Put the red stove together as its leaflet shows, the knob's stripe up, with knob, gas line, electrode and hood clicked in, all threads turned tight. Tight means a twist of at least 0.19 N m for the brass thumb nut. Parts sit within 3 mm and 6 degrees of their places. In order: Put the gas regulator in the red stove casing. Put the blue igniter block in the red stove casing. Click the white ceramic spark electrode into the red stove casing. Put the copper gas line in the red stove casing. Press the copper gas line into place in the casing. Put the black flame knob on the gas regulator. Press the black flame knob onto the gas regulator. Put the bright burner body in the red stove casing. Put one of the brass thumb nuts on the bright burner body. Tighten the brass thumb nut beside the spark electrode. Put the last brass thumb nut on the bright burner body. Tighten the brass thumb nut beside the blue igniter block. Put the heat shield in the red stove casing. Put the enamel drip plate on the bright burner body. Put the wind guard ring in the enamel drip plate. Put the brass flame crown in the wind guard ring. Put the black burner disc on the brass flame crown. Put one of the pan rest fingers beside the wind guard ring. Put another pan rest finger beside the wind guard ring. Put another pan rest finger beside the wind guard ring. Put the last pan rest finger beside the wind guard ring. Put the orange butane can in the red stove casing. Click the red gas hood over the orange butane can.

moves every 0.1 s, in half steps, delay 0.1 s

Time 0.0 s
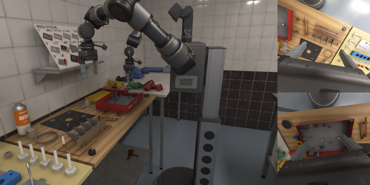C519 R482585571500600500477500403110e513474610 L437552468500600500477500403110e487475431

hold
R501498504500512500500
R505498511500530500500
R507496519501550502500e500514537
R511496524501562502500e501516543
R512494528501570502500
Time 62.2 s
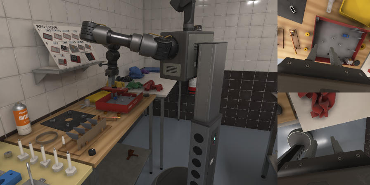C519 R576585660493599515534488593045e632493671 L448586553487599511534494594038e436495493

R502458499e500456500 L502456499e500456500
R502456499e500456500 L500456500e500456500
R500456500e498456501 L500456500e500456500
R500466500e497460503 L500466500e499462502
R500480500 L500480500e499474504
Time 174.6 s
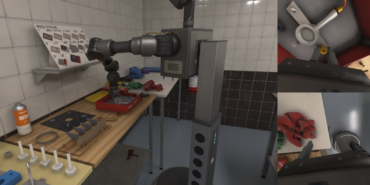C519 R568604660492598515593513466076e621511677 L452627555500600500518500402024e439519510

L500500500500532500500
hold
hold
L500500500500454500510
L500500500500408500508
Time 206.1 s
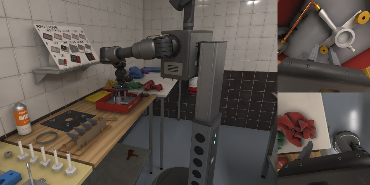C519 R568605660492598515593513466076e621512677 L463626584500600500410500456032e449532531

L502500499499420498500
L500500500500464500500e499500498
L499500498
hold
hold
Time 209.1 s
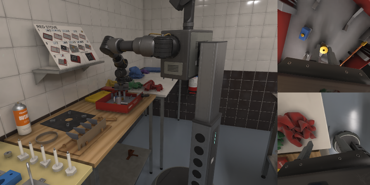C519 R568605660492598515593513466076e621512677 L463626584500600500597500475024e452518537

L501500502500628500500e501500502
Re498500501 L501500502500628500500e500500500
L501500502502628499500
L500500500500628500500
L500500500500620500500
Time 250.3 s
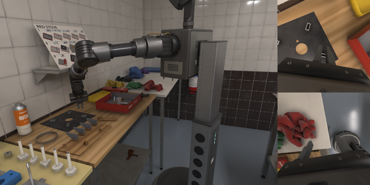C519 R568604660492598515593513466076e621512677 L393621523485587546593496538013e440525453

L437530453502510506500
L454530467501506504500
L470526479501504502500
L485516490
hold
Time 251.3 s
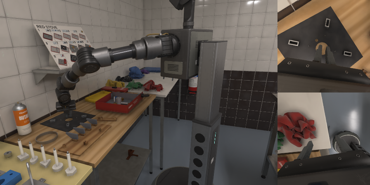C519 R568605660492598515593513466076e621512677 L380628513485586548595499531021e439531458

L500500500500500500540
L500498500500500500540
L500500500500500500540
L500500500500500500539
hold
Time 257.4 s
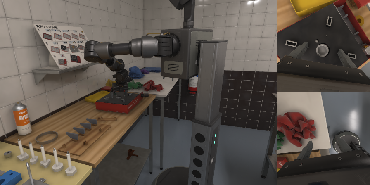C519 R568604660492598515593513466076e621512677 L457615571478586546590500543102e436524497

L500498500
hold
hold
hold
L499498498
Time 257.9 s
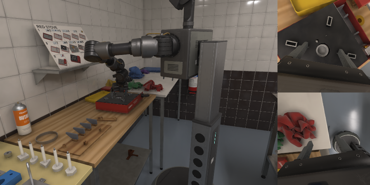C519 R568605660492598515593513466076e621512677 L457615572478587545590500543102e436523498

L499500496
L499500496
L500502494
L498502494499500502500
L497504497
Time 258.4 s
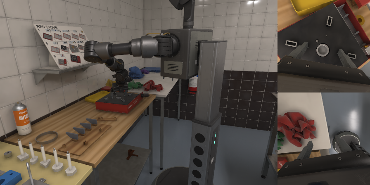C519 R568605660492598515593513466076e621512677 L457615571479587545590499543102e436524496

L496502499
L497500503
L499500504
L502502506
L503502503
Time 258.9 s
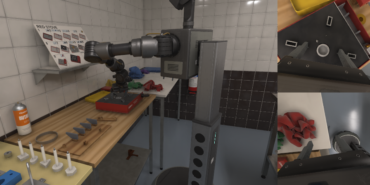C519 R568604660492598515593513466076e621512677 L457616571478587544590501543102e436524498

L504502501
L506502498
L505502496
L505502495
L502502491
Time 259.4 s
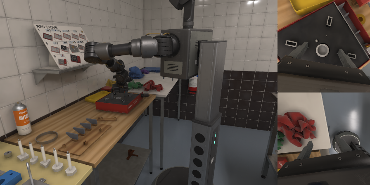C519 R568605660492598515593513466076e621512677 L457616571478587545590500543102e436525497

L500502492
L496502493
hold
L498502501
L501502502
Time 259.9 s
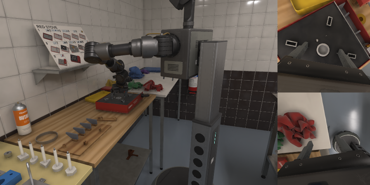C519 R568605660492598515593513466076e621512677 L457616571478587545590500543102e436525497

hold
hold
hold
L500500500500500500510
L500500500500500500505
hold
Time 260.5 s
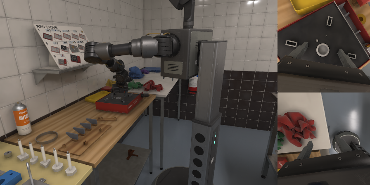C519 R568605660492598515593513466076e621512677 L457616571478587545590500543105e436525497

hold
L499498498
L498484492
L493468481500498500500
L476462457497492497500
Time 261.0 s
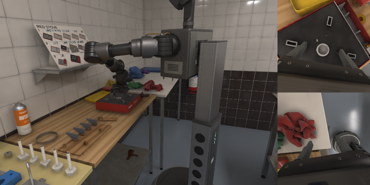C519 R568605660492598515593513466076e621512677 L457615570478587545590500543107e436523495

L454472430495488495500
L432482409494484493500
L420490395494482491500e501478380
L414494391493480489500e507480380
L416498390494478491500e513484389
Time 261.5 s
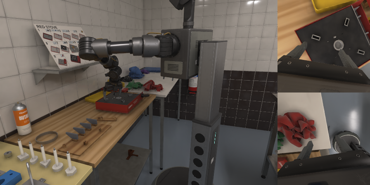C519 R568604660492598515593513466076e621512677 L443609551478590538584498554107e435517471

L416504390492476492500
L415508393492474492500
L414518391492474492500
L414522391492472494500
L417528392493472496500
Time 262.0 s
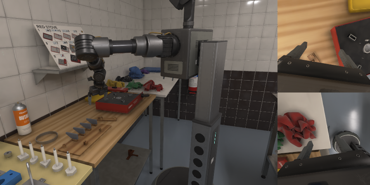C519 R568605660492598515593513466076e621512677 L422611524478593528571496570107e441517448

L417530394495472495500e519508455
L415530393495474495500e517506464
L415528394495474497500e514506474
L415530394493476498500e510514483
L415530394493478498500e509522487
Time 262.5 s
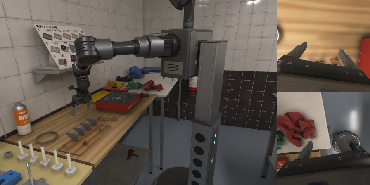C519 R568604660492598515593513466076e621512677 L401618498476595518553497585107e445519440

L419528400496480499500e503522495
L425526406496480499500
L432522419496484499500
L444520432496486499500
L454522446496490501500
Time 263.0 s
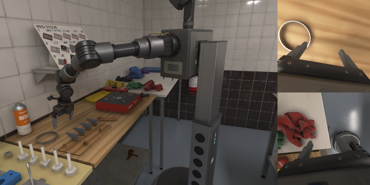C519 R568604660492598515593513466076e621512677 L383625475476596511539499592107e444524442

L464522460498492501500
L480516479
L491508490
hold
hold
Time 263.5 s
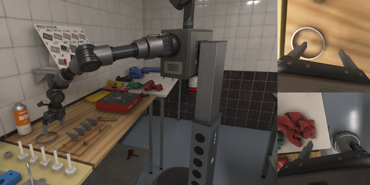C519 R568605660492598515593513466076e621512677 L376629468476597509535500594107e443527445

L502498501
hold
L500500500500500500460
L500500500500500500460
L500500500500500500460
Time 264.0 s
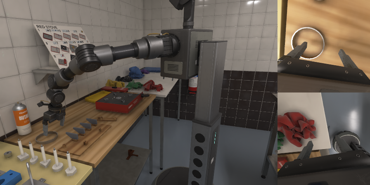C519 R568605660492598515593513466076e621512677 L376629468476597509535500594103e443527445

L500500500500500500460
L500500500500500500460
L500500500500500500460
L502500499500500500471
hold
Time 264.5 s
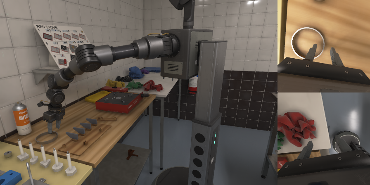C519 R568605660492598515593513466076e621512677 L376629468476597509535500594031e443527445

hold
hold
L500502500
L501514502
L501522502500498500500
L501524502
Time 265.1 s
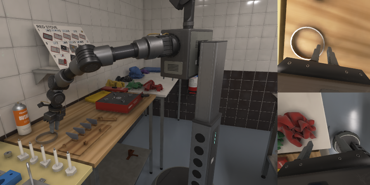C519 R568605660492598515593513466076e621512677 L377631468476597509535500594024e443528446

L498518501
hold
hold
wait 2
L500500500500500500477
hold
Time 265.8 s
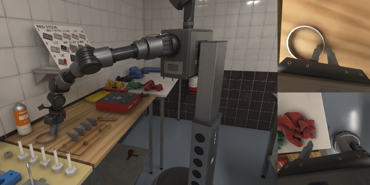C519 R568605660492598515593513466076e621512677 L376633468475597509534500594024e442530447

hold
hold
hold
hold
L502498499
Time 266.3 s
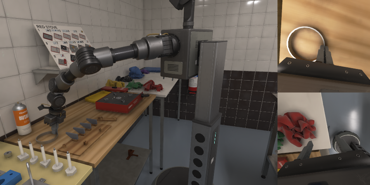C519 R568605660492598515593513466076e621512677 L376633468476597509534500594003e442530447

L506482507
L511464516
L526454543
L546458568
L561462593498500501500
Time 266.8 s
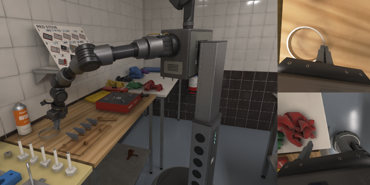C519 R568604660492598515593513466076e621512677 L381626476475596509534500594003e444525443

L570462605e496474507
L572462613e488476524
L576464612e483480538
L578468612e480484549
L577466610500500500500
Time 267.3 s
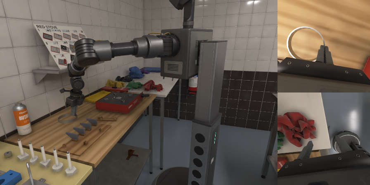C519 R568605660492598515593513466076e621512677 L399617502475596508534501594003e441520449

L579468607
L581466607
L583468608
L585470607502498499500e482482596
L587476607e487484605
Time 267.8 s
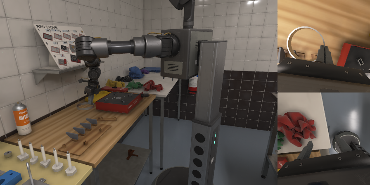C519 R568604660492598515593513466076e621512677 L419609528474596508533501594003e436517468

L589480606e491484619
L589486606499500498500e497490627
L589490608501500498500e507482633
L589496608e518480644
L587502607e528484642
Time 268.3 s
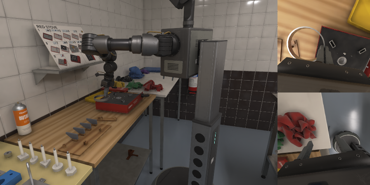C519 R568605660492599515593513466076e621512677 L441607555475596509533500595003e436513499

L580500605500502500500
L576508597e544496625
L566508584e546492608
L555510574e545490591
L542516555499500498500e534504563
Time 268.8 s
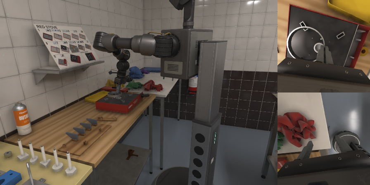C519 R568604660492598515593513466076e621512677 L458608577475596509533500594003e446510528

L528526536
L513520517
hold
hold
hold
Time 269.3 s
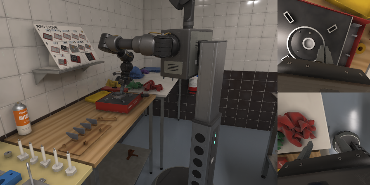C519 R568605660492598515593513466076e621512677 L462612582476597509533500594003e450513534

hold
L500500500
L500504500501500502500
L498506499
L499510498
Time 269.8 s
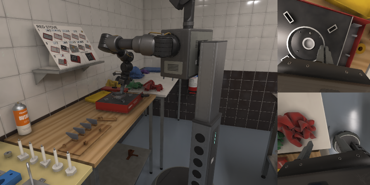C519 R568605660492598515593513466076e621512677 L462612582475596509533500594003e450514534

L499510498
L502512499
L500512500
L500514500
L500512500
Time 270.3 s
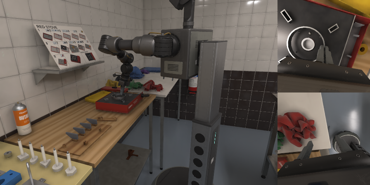C519 R568605660492598515593513466076e621512677 L462615582475596509533500594003e450516534

L500510500
L500508500
L500506500
L500500500
hold
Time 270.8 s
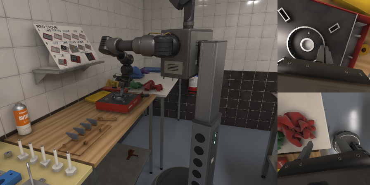C519 R568604660492598515593513466076e621512677 L462617582475596509533500594003e450517534

hold
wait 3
L499500498500500500510
hold
hold
hold
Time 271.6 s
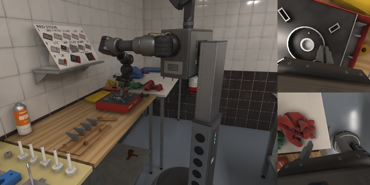C519 R568605660492598515593513466076e621512677 L462617582475596509533500594013e450517534

L502498499
L505482503501504502500
L509462510500506500500
L519454538499522498500
L530464571497540497500
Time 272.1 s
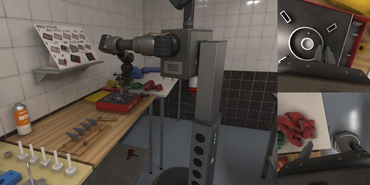C519 R568604660492598515593513466076e621512677 L463611585476597510539500592013e450513535

L537480600497556497500
L537494612497564497500
L530512612499568496500
L524526605501568498500e545518552
L518538597502564499500e545524550
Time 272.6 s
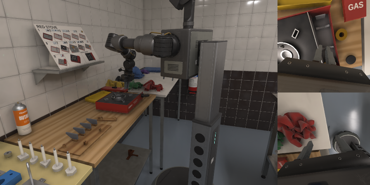C519 R568605660492598515593513466076e621512677 L472611610486597518580500560013e461514548

L514546589504560501500e549534549
L509552580504552501500
L507554571507546502500
L506552552505534503500
L504548536504522501500
